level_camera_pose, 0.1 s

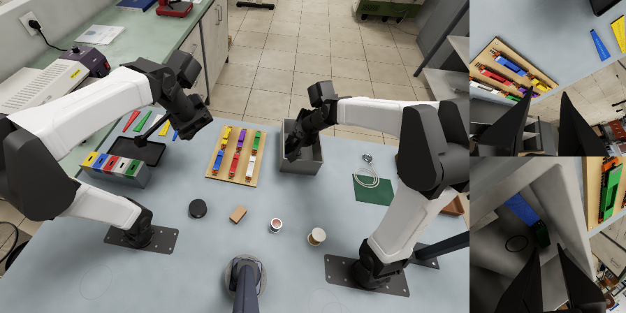R 195 596 498, -21 86 47, -86 -39 33, 27. L -144 486 446, 20 90 39, -48 -25 84, 40. Camera 636, 0 80 59, 100 0 0
R549649374479586547414461533027 L464622362520590539452475584040

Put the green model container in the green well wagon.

R549650374479587545414462534026 L464622362520590538452475584040
